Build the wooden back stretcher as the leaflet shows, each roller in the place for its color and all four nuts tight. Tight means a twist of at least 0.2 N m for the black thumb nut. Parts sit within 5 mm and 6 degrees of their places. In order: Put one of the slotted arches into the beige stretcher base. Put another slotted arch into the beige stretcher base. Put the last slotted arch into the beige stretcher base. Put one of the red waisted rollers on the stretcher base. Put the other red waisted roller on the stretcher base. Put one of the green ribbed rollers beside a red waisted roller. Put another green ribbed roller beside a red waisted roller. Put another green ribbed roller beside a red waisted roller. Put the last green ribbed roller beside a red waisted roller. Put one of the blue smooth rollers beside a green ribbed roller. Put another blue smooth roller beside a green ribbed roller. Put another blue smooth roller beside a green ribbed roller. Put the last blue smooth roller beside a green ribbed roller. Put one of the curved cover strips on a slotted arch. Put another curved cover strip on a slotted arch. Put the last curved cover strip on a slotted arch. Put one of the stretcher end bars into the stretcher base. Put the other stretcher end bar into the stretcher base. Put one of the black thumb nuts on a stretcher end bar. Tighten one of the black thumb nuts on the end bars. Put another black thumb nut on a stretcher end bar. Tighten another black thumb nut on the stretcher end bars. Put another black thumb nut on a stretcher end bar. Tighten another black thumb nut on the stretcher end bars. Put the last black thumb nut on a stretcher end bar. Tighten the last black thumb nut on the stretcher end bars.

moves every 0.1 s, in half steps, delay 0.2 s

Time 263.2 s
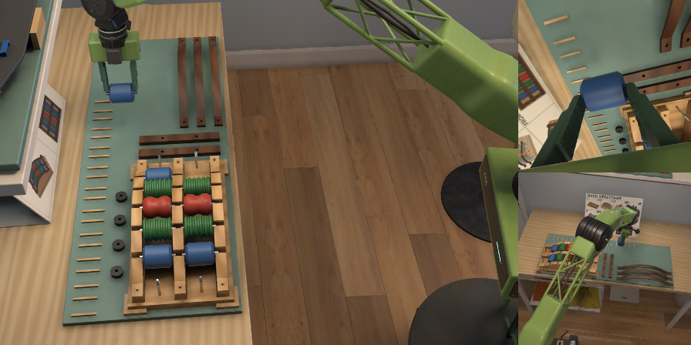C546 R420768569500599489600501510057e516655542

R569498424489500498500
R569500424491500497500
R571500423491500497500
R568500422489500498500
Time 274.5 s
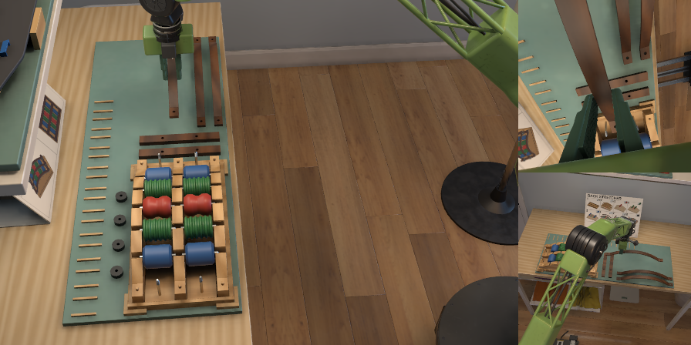C546 R449762568500600500600500509021e544640536

R489496394
R490502396
R490502396
R490498396
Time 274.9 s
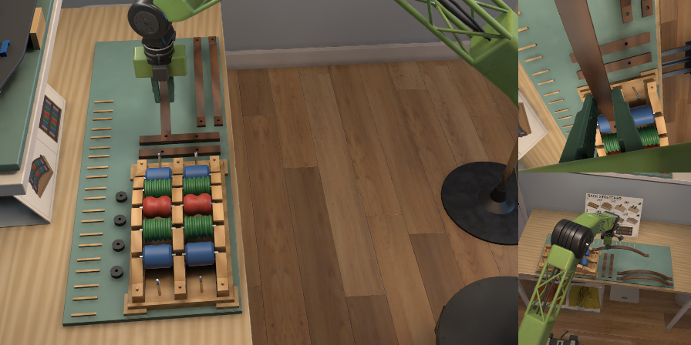C546 R447761548500600500600500509021e543637525

R490498396497500500500
R490500396
R490500396
R492500394
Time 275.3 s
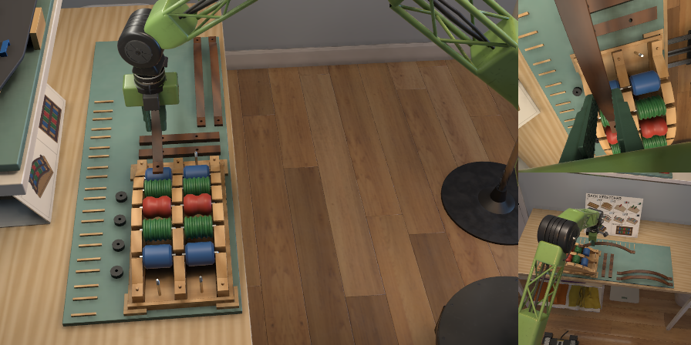C546 R445761524500600499600500509021e541635512

R492500394
R490500396
R490500396
R490502396
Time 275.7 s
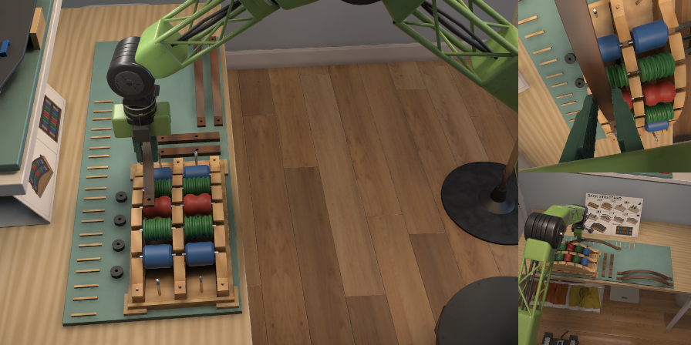C546 R442761498501600499600500509021e540636495

R488510397
R489524401
R493548420
R496566444498500501500
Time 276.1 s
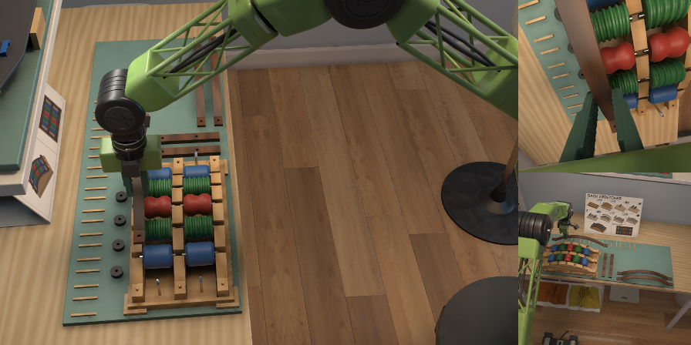C546 R440762478501600499600500509021e538638485

R497566472
R500552493
R501528502
R500514500
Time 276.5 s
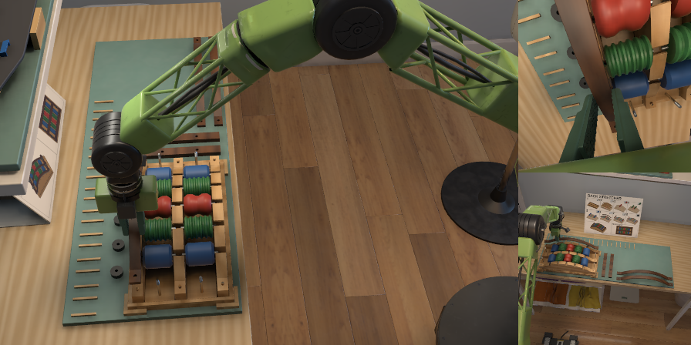C546 R439774465500600498600500509021e534646477

R500504500
hold
hold
R500502500
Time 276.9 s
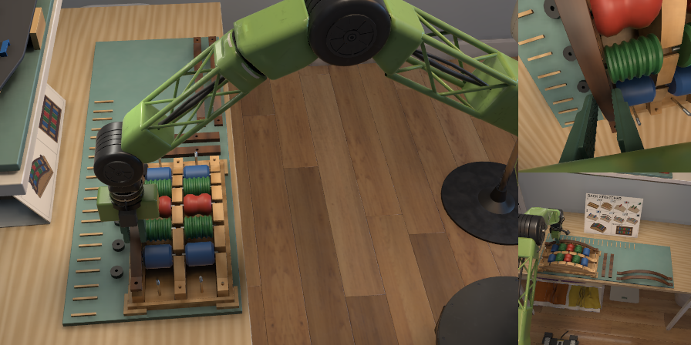C546 R439779465500600498600500509021e532648477

R500506500501500502500
R500510500
R500510500
R500510500
R500508500501500502500
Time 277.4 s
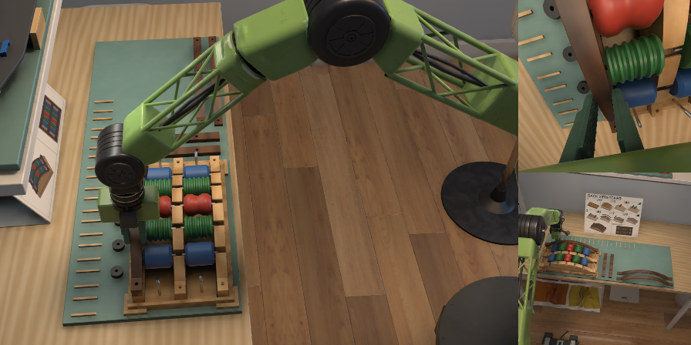C546 R439780465500600498600501509021e532648477

R500508500503500500500
R500508500503500500500
R500506500
hold
